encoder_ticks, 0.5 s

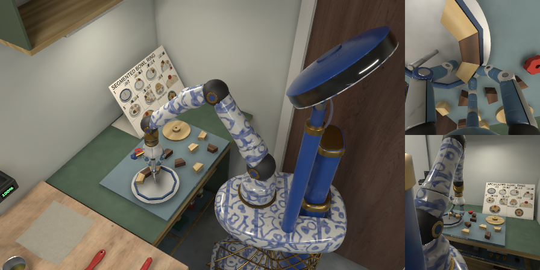R joints 31 33 23 103 -17 47 78, 515 -107 56, 1 0 -100, 21 -98 0, 32, tips 0 -39 147, 14 9 146, -14 9 146. Torso joints 537. Base. Camera 161 1000 1380, 9 -70 -70, -99 -12 -1
2403,2427,2315,3217,1851,2581,2940,32,0,-39,147,14,9,146,-14,9,146,537,0,0,2048

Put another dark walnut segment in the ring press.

2403,2426,2315,3217,1851,2581,2940,41,0,-42,147,19,11,146,-19,11,146,537,0,0,2048
